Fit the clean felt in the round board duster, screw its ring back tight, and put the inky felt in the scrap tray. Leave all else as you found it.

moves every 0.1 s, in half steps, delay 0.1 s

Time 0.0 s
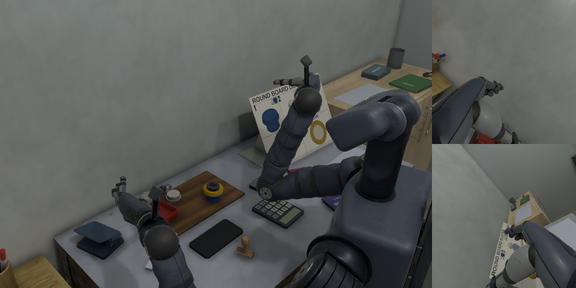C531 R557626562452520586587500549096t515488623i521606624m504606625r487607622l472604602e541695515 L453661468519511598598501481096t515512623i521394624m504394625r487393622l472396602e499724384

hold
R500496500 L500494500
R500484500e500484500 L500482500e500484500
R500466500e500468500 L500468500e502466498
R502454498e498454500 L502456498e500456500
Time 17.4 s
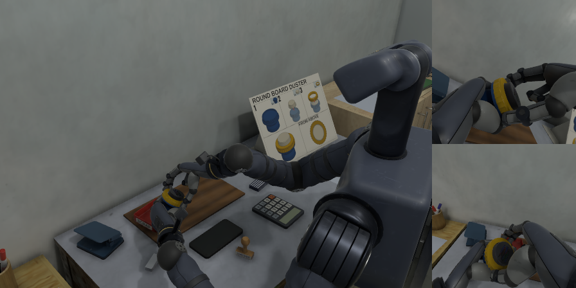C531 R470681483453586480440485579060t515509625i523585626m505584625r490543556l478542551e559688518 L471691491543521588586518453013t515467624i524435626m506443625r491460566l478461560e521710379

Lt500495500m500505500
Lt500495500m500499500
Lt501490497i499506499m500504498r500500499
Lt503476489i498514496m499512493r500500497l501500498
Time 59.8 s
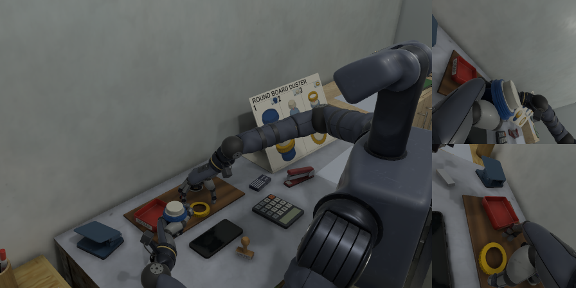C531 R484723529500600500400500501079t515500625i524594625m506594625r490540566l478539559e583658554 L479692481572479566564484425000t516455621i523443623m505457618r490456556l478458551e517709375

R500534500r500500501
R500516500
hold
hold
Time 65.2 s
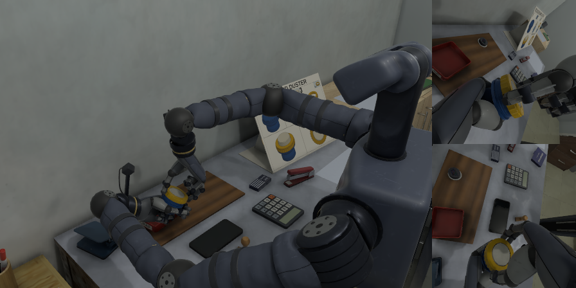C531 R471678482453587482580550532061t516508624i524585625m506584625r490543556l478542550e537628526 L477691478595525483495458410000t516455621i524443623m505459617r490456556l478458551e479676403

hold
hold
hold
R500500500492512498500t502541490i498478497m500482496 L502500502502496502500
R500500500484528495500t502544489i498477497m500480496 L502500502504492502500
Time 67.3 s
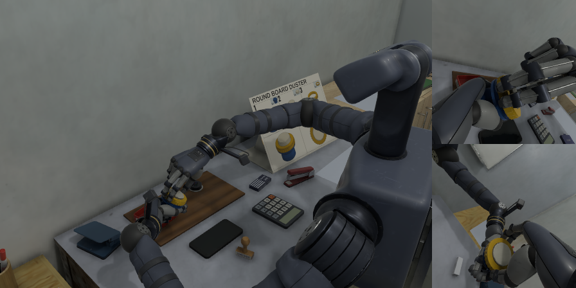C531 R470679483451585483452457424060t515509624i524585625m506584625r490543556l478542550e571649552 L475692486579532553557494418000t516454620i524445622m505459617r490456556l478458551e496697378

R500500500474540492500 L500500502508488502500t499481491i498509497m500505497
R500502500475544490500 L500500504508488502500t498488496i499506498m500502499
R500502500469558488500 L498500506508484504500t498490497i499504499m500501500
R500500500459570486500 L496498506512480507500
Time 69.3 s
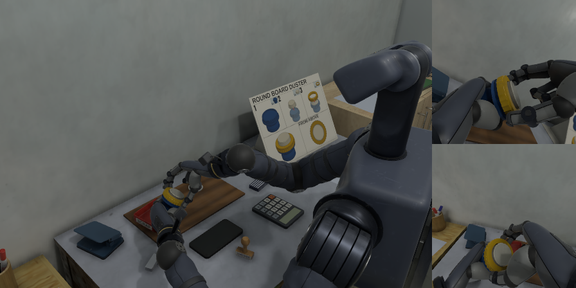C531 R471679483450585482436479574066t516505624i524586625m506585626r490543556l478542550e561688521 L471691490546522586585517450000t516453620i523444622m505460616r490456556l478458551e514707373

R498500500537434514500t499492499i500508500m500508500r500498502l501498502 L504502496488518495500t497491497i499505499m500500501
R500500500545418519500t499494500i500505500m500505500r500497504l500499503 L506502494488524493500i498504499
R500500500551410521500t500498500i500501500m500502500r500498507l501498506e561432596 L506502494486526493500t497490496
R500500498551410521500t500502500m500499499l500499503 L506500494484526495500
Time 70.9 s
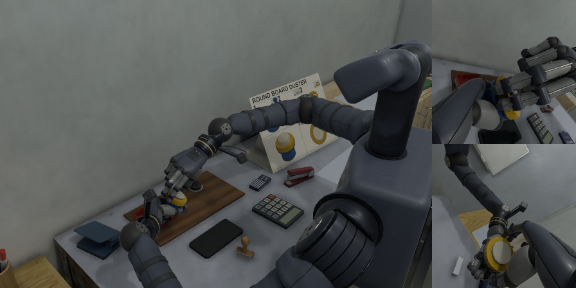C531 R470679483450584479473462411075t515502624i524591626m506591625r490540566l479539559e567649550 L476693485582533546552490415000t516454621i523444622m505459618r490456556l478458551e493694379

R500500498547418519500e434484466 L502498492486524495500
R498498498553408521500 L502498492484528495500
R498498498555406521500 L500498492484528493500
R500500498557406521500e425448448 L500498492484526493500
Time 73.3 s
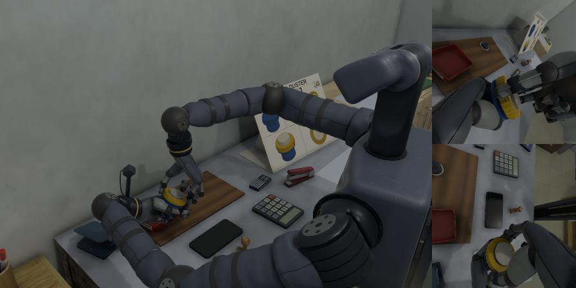C531 R470679483452586482587549500065t515507624i524586626m507588625r490540566l479539559e538629528 L477691479596527492503462408000t516455621i524443623m505459618r490456556l478458551e480678398

R500502498451586481500t503536494i498484499m499483497r500500497l501500497e528542534 L502502508514474507500
R500502500447594481500t503545489i498478497m500479495 L501502510516472507500
R502500500447596481500m500479495r500500497l501500497e551548551 L499500510516472507500
R502500498445596481500t503544488i498477497m500477495r500500497 L499500510516472507500
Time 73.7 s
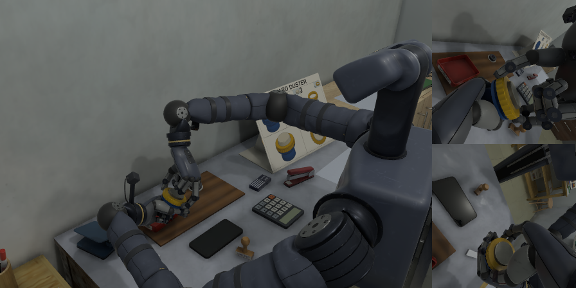C531 R470680483452586482572527436061t515510624i524585626m506586625r490540563l479539557e542636534 L477692481594531512521471407000t516455621i524443623m505459618r490456556l478458551e483683391

R500500498445596481500i498478497l500500498e567548552 L500500508516472507500
R500500498445594481500r500500497l500500498 L500500508516474507500
R502500498447594481500e577530547 L500500508516474507500t498486494i498507498
R502500500451584483500r500501497l500501498 L502500508514476505500t499482492i498509497m500503499
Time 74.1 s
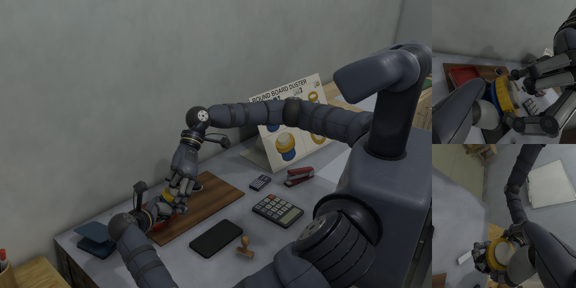C531 R470680482452586482510485402060t515510625i524585626m506586625r490540560l479539554e557646545 L476692484588533535541484410000t516455621i524443623m505459618r490456556l478458551e488691383

R500500500459570486500 L500500506512480505500t499481490i498510496m500504497
R498500498465562488500e539478524 L498500504510482505500t497488495i499507498m500501499
R498500498471554490500r499501498l500501499 L498500504508484504500t498485494i498507498m500504497
R500500500474542492500e513454513 L500498502508488502500t499482492i498509497m500505497
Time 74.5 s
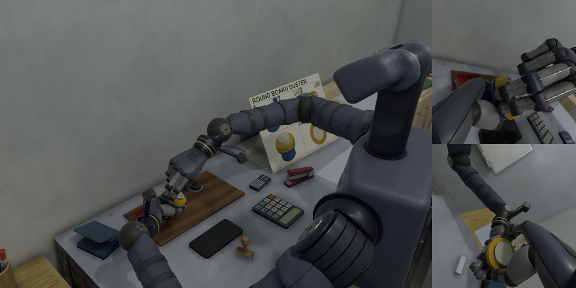C531 R470680482452586482458460419060t515510625i524585625m506586625r490541558l479540552e569646552 L475692486580532550555493417000t516454620i524444622m505459617r490456556l478458551e494695378

R500500500478534493500e506470506 L500500502506490502500t499479490i497511496
R500500500480532493500t503544488r500502499l500501499e510514503 L500500502504490502500
R500500498482532493500e514560497 L500500502504490502500t499480490
R500500500482532493500 L500500504506490502500t498487495i499507498m500502499e509504488
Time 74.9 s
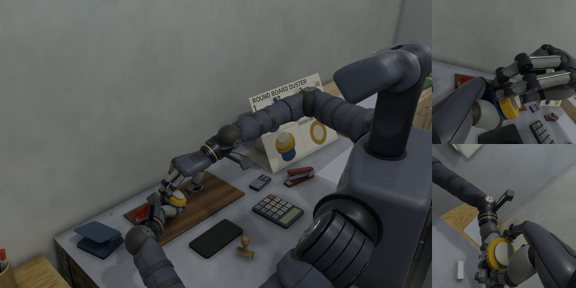C531 R470680482452586481437451439060t515510625i524585626m506586625r490543556l478541551e571642554 L475692487576531558561497421000t516454620i523444622m505459617r490456556l478458551e497698376

R500500500477542491500 L500500504508488504500t497491496i499505498m500500501
R498500498467558488500 L498498504510484505500
R498500500461572486500 L496498504512480505500t497490496m500500499
R498500502453584481500 L496498506514476507500t498486494i499506498m500502498
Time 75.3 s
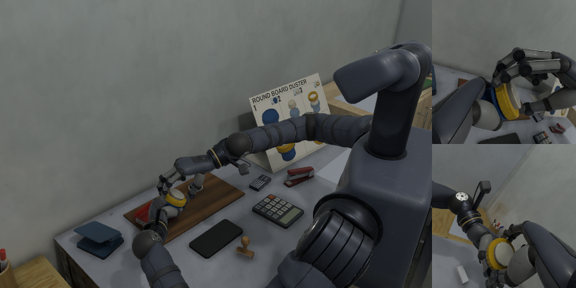C531 R470680482452586481415449485060t514510625i524585626m506586625r490543556l478542551e574667547 L474692488567529569571504430000t516454620i523444622m505459618r490456556l478458551e502701373

R498500502449592481500 L496498506514472507500t499482492i498508497m500504497
R498500502449594481500e443568415 L496498506514472507500t499479490i498510496m500506496
R498500502451588479500 L496498504514476507500
R500502502461572484500 L496498502512480505500i498510496
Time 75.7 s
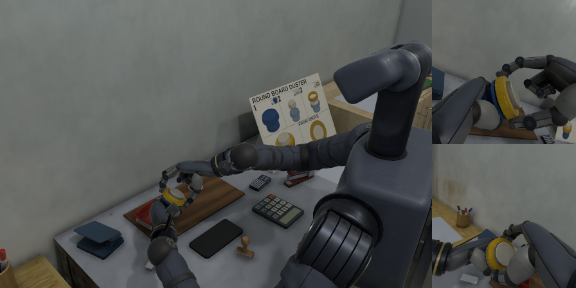C531 R470680482451585479424471559060t514510625i524585625m507586625r490543556l478542551e564683529 L472691490551524583583515445000t516453620i524444622m505459617r490456556l478458551e510705372

R500502500473552486500e453508449 L498500502510484505500
R500500502486530491500 L500500502506490502500
R500500502 L500498500
R500500502500502498500
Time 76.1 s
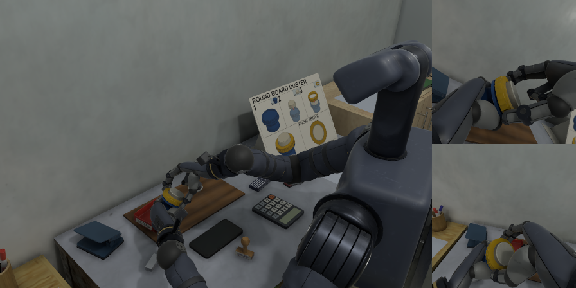C531 R470680482451585480441484579060t514510625i524585625m507585625r490543556l478542551e557685522 L471691491544521587586518452000t516453620i523445622m505459617r490456556l478458551e514707373

L500500498
Rt503536492i498483498m499482496
R498500500504496500500t501514499i499493500m500493499 L500500498500500500500
R498500500506494500500t500499500i500501500m500501500 L500500498500502500500
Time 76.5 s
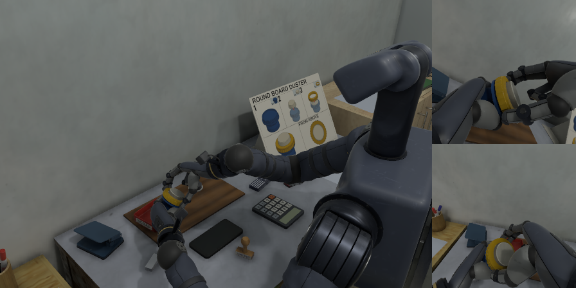C531 R470680482451585480441485579061t515509625i524585625m506585625r490543556l478542551e557685522 L471691491544521587586518453000t516453620i523445622m505459617r490456556l478458551e514707373

R500500502510484503500t500499500i500502500m500502500e513490525 L500500498498504500500
R500502500518470507500t499498500i500504500m500504500 L502500496494508498500
R500502500529448512500t499498500i500504500m500505500 L504500496490514495500t498486494i499507498m500503498
R502500500541428514500t499492499i500508500m500508500r500499502l500499501 L506502496488520495500t497491496i499504499m500500501
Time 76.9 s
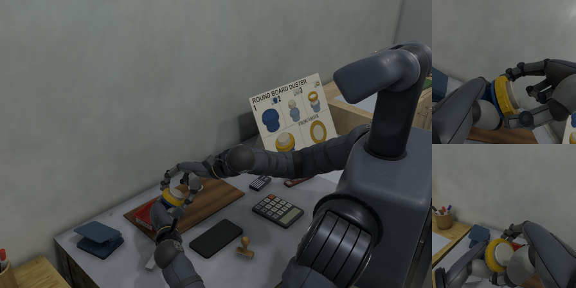C531 R470680482451585481426471561069t515504624i524588626m506589625r490543556l478542551e563682529 L472691490550524584583515446000t516453620i524445622m505459617r490456556l478458551e511706372

R502500500549414519500i500504500m500504500r500498506l501498505e561446586 L506502496486526495500
R502502498553408521500t500497500i500501500m500500501r500498504l500498504 L504502494486528495500
R502502498551408519500t500502500m500498500r500498506l501498504 L504500492486526493500
R502500496549410519500r500499505l501499504e518382565 L504500492486524493500
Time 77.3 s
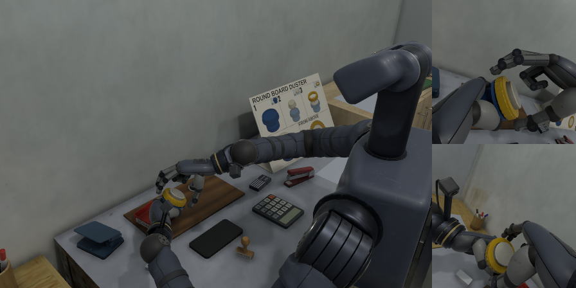C531 R470681482452586482413451499079t515499624i524592626m506593626r490541560l478540555e572673543 L474692489564528571573506432000t516454620i524444622m505459618r490456556l478458551e504702372

R502496500537430516500r500499505l501500504 L502500494488520495500
R500496506521458511500t500501500r500500502 L500500496492512498500
R500498502514472507500r500500501 L502500498496508500500
R502498500512476505500l500500501 L502498498496506500500
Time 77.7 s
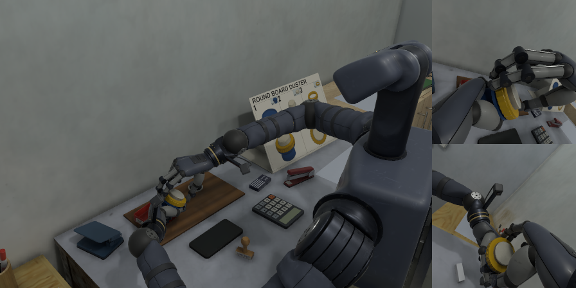C531 R470680482451585482431449449075t515502624i524592626m506592625r490540565l479539559e573649553 L475692487574531560564499423000t516454620i524444622m505459618r490456556l478458551e498698374

R502498498512476505500 L502498498496506498500
R500500500514476505500 L502500498496506498500
R500500500514478505500e482436497 L502500498496508500500
R498500504514480505500 L500500498496508500500
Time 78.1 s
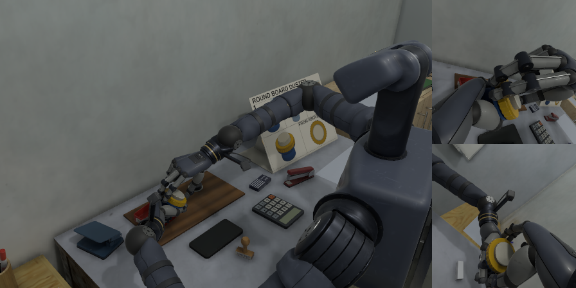C531 R470680482451585482443453433075t515502624i524592626m506592625r490540566l479539560e570634554 L475692486577532555560496420000t516454620i524444622m505459618r490456556l478458551e496697375

R500500502516474505500 L500500498496508498500
R500498498522460507500e496578492 L502500498494510498500
R502500498527450510500e487584483 L502500496492514498500
R502500500531446512500 L502498494490516497500
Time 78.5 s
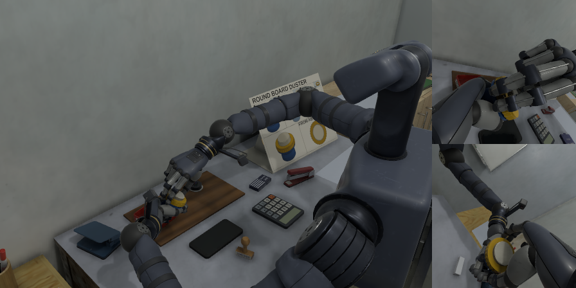C531 R470680482452586482467463413075t515502624i524592626m506592625r490540566l479539560e568646552 L476693486582532548553491416000t516454620i524444622m505459618r490456556l478458551e493695377

R500500500539432514500 L502498494488520495500t497490497m500501499
R498500500547416519500 L502498492486524493500
R498500500551408519500e424474456 L500500492486526493500
R500500500555406519500 L500500492486528495500
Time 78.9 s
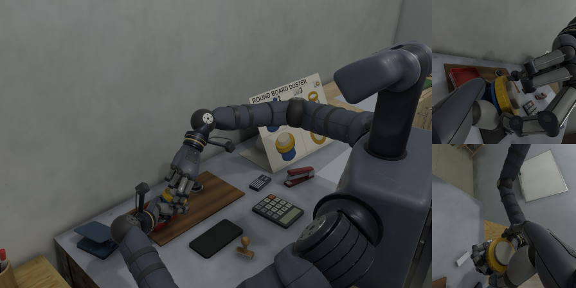C531 R470680482451585481526494404075t515502624i524592626m506592625r490540566l479539560e556646544 L476693483590532530537481409000t516454621i524443622m505459617r490456556l478458551e487689383

R500500500557404519500 L503498490484528495500
R500500500555406519500e437446448 L503496490484528495500
R500498500555406519500 L500496492484528493500t497489496
R498498502557406519500e455444451 L500498492484526493500
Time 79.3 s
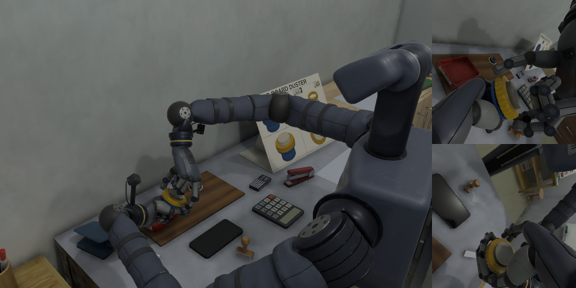C531 R470680482452585480580534450075t515502624i524592626m506592625r490540566l479539560e542635533 L477692480595530506516469406000t516454621i524443622m505459617r490456556l478458551e482682392

R498500502553410519500e468440460 L500498492486526495500t498487495i499506499
R500500502549418519500 L500496492488524495500
R500500502539434514500 L500496494490520497500t497489496i499506499
R500498500527452510500 L500498498492514500500m500501500
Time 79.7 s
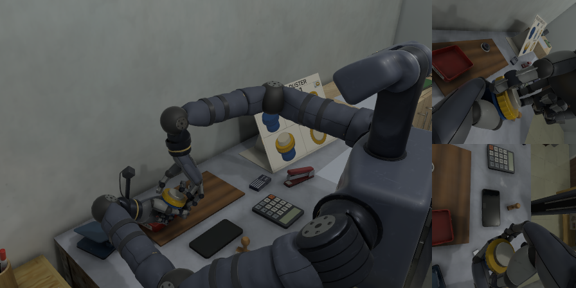C531 R470680483452586481584551518075t515502624i524592626m506592625r490540566l479539560e537626527 L477691478596525487498460408000t516454621i524442623m505459617r490456556l478458551e479676400

R500500500516474505500 L500500500494508500500
Lm500500501
R500500500
hold
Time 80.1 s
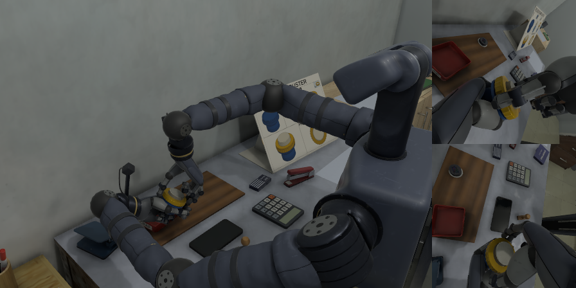C531 R470680483453586481580551531075t515502624i524592626m506592625r490540566l479539560e536625526 L477691478595525483495457410000t516454621i524442623m505459618r490456556l478458551e479674402

R500500500500500500500t500504500i500498500m500497500
R500500500500502500500t500507500i500496500m500495500
R500500500498504500500m500495500 L500498500502498500500
R502500498494510498500t500506500i500496500m500495500 L500498500502496500500
R502500500488520495500t500501500i500496500m500495500 L500500500504494502500
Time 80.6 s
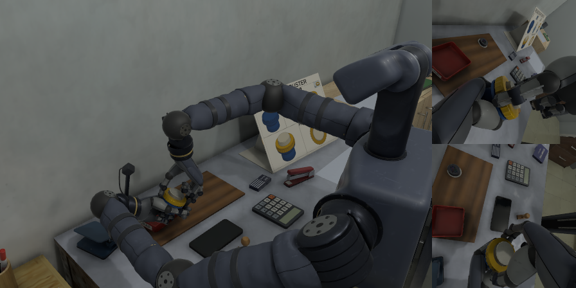C531 R470680482452586481582551527065t514507624i524588626m506587625r490540566l479539560e536625526 L477691478596525485496458409000t516454621i524442623m505459618r490456556l478458551e479675401

R500500500478538493500i500496500m500501500e504512508 L500500502506490502500
R500500500469556488500i500496500m500501500 L502500504510484505500t498487495i498508497m500501499
R500500500459572486500t501507501i499499500m500497500 L502502506512478505500t498489495i498507497m500500499
R500500498453586483500t502524498i499490499m500488498r500500498l500500498e528538536 L502504508514474505500m500499500
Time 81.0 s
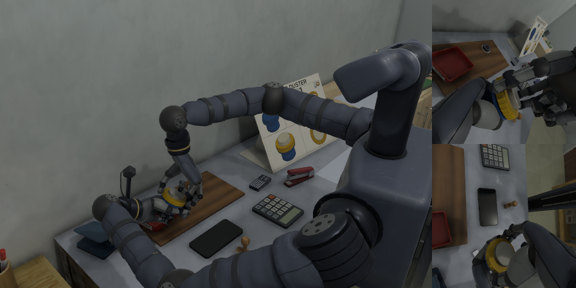C531 R470680482452586481587545482065t514507624i524586626m506587625r490540566l479539560e539630529 L477692479596528497508464407000t516454621i524443623m505459618r490456556l478458551e481679395

R500498498449592481500t503539493i498482498m500481496r500500497l501500497 L501502510516474507500t498489496m500498501
R500498498447592481500t504545489i498478497m499478495e547542549 L502500508516472507500
R500498500447592481500t504545488i497477497m499477495r500500497l501501497 L500502508514472507500t498490496i499505499m500501500
R500498500447592481500r500500497 L500500508514474505500
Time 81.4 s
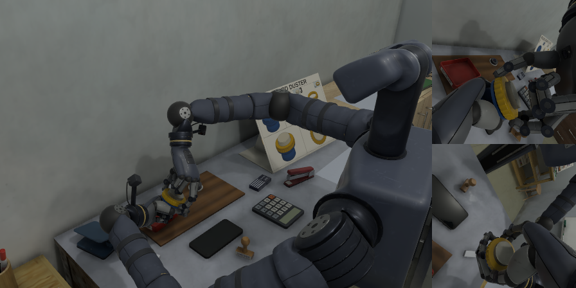C531 R470680482452586482554513417060t515510624i525585625m505585625r490540563l479539556e548639539 L477692482592532520529476407000t516454621i524443622m505458618r490456556l478458551e485686386

R500500498445594481500t503544488l500500498e571544550 L499500510516474505500t498488495i499506498
R502500498447592481500i498476497r500500497l500500498 L499502510516474507500t499484493i498509497m500501499
R502498498449586483500 L500500508514474507500t499481491i498511496m500502498
R500498498453582483500r500501497l500501498e558496533 L500500506512476505500t500479490
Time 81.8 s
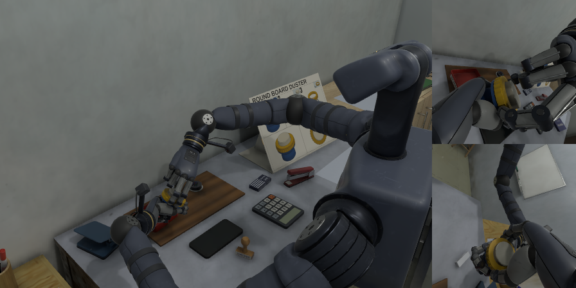C531 R470680482452586482488473405060t514509625i525584625m505585625r490540559l479540554e564647549 L476692485585533542548488413000t516453620i524444622m505459617r490456556l478458551e491693379

R498500500461568486500e537458526 L500500504512480505500t499484493i498508497m500501500
R498498500474544492500 L500500504508488502500t499481491i497509497m499507495
R498498500484528495500r500501499l500501498 L500500502504492502500m499508494
R498500502486524497500 L500500502504494502500i498510496
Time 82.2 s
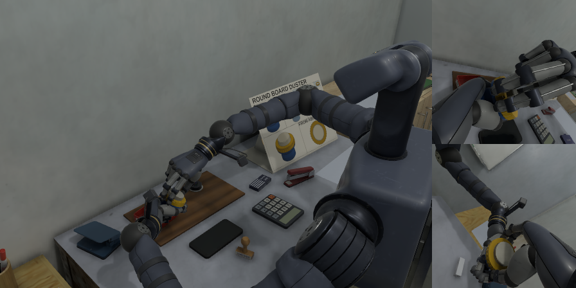C531 R470680482452586482454458422060t514509624i525584626m505585625r490541557l479541552e568640553 L475692486579532552556493418000t516453620i523444622m505459617r490456556l478458551e494695377

R500500500486522497500e500458502 L500500502504494502500i498511495
R502500498488520495500r499501499e504496502 L502500502504494502500e504504500
R500500496488520495500e514542505 L502500500504494502500
R500500500486522495500 L500500502504494500500t498483492i498508497m500506496
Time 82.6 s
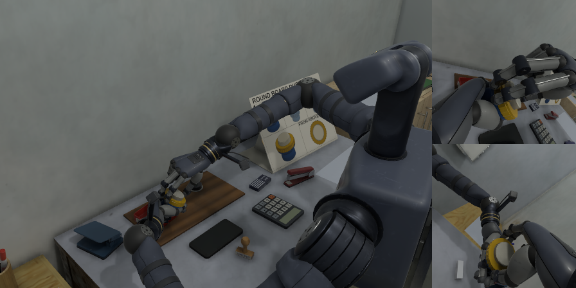C531 R470680482452586481439452437060t513509624i525584626m505585625r490542556l478542551e570637553 L475692486576532557561497421000t516453620i523445622m505460616r490456556l478458551e496697375

R498498502486522495500 L500500504504494500500t499481491i498509497
R498500500480534493500 L500500504506490502500t498484493i499507498m500504498
R500500498471552488500 L500500502508484504500t497490496i499505499m500500501
R500500500465564486500 L500498504510482505500t498485494i498507498m500502500
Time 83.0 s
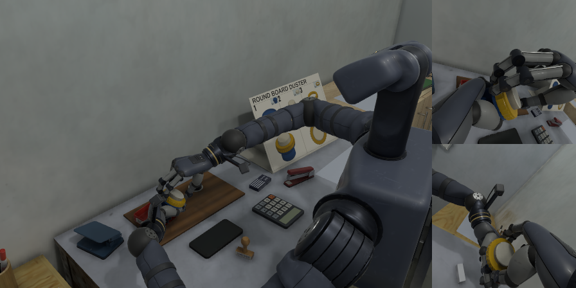C531 R470681482453586481422449463060t513509624i525584626m505585625r490542556l478542551e573657551 L474692487571530564567501426000t516454620i524444622m505460617r490456556l478458551e499699374

R500498502461572486500 L498498506512480505500t499481491i498509496m500504497
R498500502457580485500 L496498506514476505500t499479490i498511496
R498500502461570486500e471566442 L496500504512478505500m500505496
R500500502471554488500 L498500502508484504500t499480490i498509497
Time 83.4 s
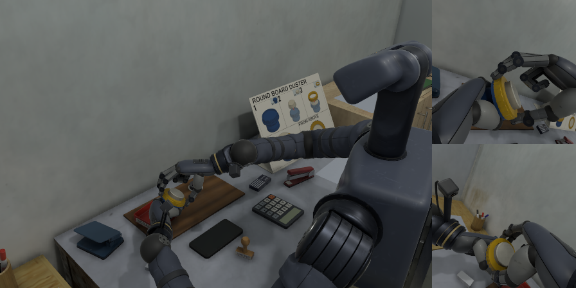C531 R470680482452585480413456523060t511509624i526583626m506585625r490542556l478542551e570676539 L473692489559527576577509437000t516453620i524444622m505460617r490456556l478458551e505703372

R500500504484532493500t509545488i495478497m500478495r500501500 L498500500506490502500
R500502504494514498500 L500500500
R500500504t512545488 L500500500502498502500
R500500502500502498500
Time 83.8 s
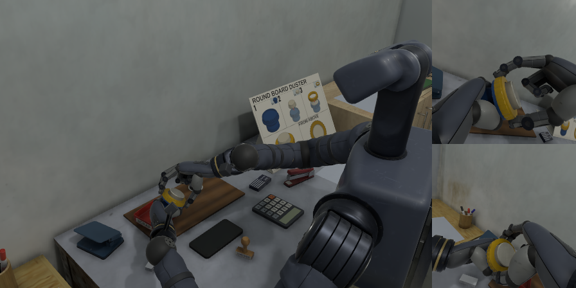C531 R470680482451585480416461538060t509509624i525583626m507585625r490543556l478542551e568679536 L473692490556526578579511440000t516453620i524444622m505460616r490456556l478458551e507704372

hold
Rt514545488
R500500502494512496500 L498500498504494502500
R500500502488522493500 L498498498504492502500
R500500502486524493500t515546487i496477496 L498498498506490502500
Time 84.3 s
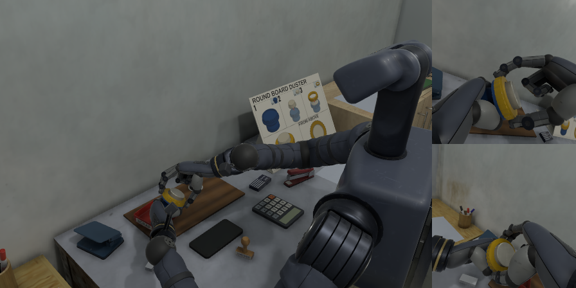C531 R470680482451585480418463543060t508509624i525583626m508585625r490543556l478542551e566680534 L473692490556526579579512440000t516453620i524444622m505460616r490456556l478458551e507704372

R500502502488524493500 L496500500506490502500
R500502502492518496500t519546487
L498500500504492502500
Rt522546487m497477494
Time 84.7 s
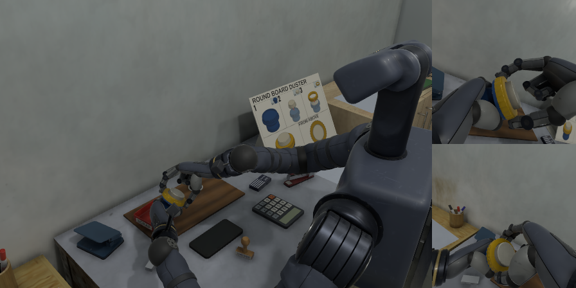C531 R470680482451585480422468554059t506510624i525583626m508585625r490543556l478542551e564682531 L472692490553525581581513443000t516453620i524445622m505460616r490456556l478458551e508704372

hold
Lt499483493i498508497m500503498
Rt523546486i495477496 Lt500493497i499503499m500501499
Lt500501500i500499500m500499500
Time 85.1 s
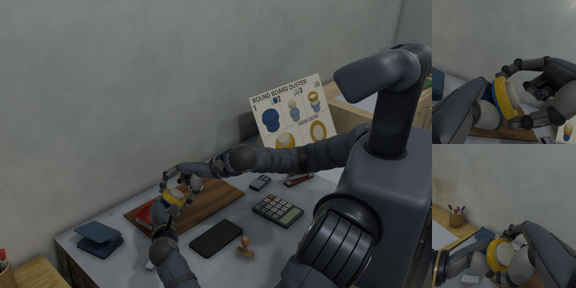C531 R470680482451585480422468554060t508509624i525583626m507585625r490543556l478542551e564682531 L472692490553525581581513443000t516454620i524445622m505460616r490456556l478458551e508704372

Lt500501500i500498500m500498500
Rt508546487m499481496 Lt499502500i500497500m500497501
Rt500545487m500483496 Lt499503500i500497500m500495501
Rt496545488 Lt498516503i501487502m500483505r500502504l500501503
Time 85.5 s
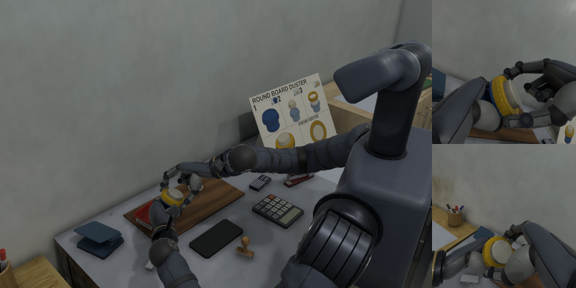C531 R470681483452585481423469555059t529509624i521585625m504581624r490543556l478542551e564682531 L472691490552524582582514444000t517456620i524442622m505459616r490456556l478458551e509705372

Rt494545488 Lt497531504i501474503m500466508r500501504
Lt497535502i500476502m501468507r500504505l501502506
Rt493545488i501476497m502484497 Lt499527500i499489501m501479504r500501505l500501503
Lt500506500i499502500r500500504
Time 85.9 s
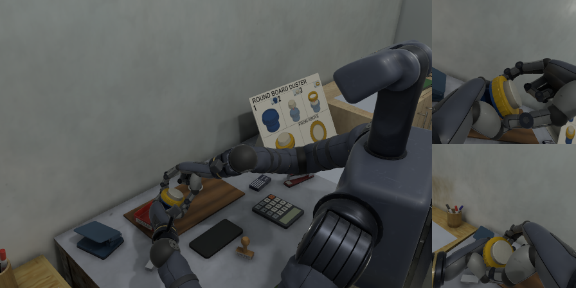C531 R470681483452585481423469556059t524509624i521585625m504581625r490543556l478542551e564682530 L472691490551524583582514445051t515487624i525416625m505426624r490459561l479460555e510705372

Rt495545488m502483496 Lt500495501i499505500r500500504l500500502
Rt498544488i499475496m502481495 L502500500r500500502
Lr500500502
R500498498 Lt501498500r500500501l501500502
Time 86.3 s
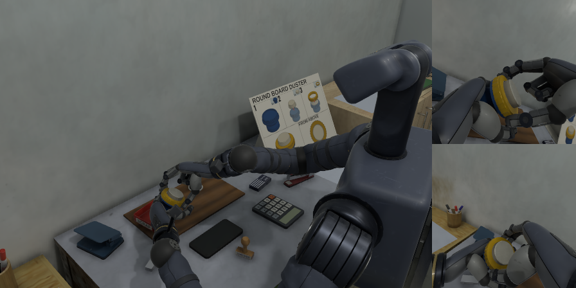C531 R470681482451585481423469556060t516510624i523585626m505584625r490543556l478542551e564682530 L472692490551524583582514445052t514488624i524420625m506421625r490460565l478461557e510705372

R514480507
R529456522e508478527
R543452557500500498500e531468550
R553464591502498494500e562466564
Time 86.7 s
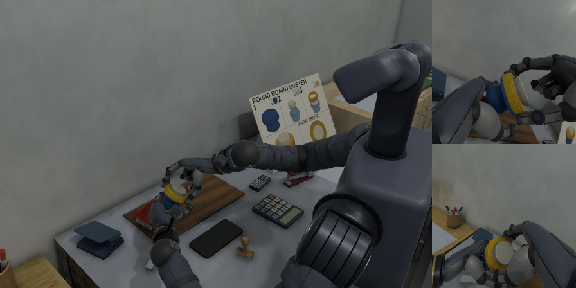C531 R472676484451585481423469556060t515510624i524585626m506584625r490543556l478542551e565680533 L472692490551524583583514445050t515486624i524421625m506421625r490459566l479461559e510705372

R550498609507498486500e580468563
R542532611509500479500e581470553
R532556606511500475500t502544488m500478495e572474540
R528570600514498471500
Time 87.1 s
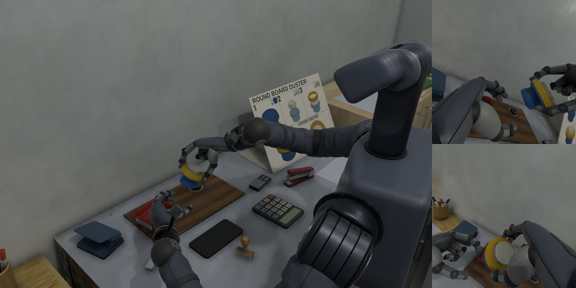C531 R483675506460590484420474554060t515510624i524585626m506584625r490543556l478542551e580673546 L472691490551524583582514445050t515485624i524421625m506421625r490459566l479461559e510705372

R527578594514500471500 L496500492
R527582592514500471500 L493500484
R525588588514500471500 L488500471502498500500
R523590583514500473500 L480500457
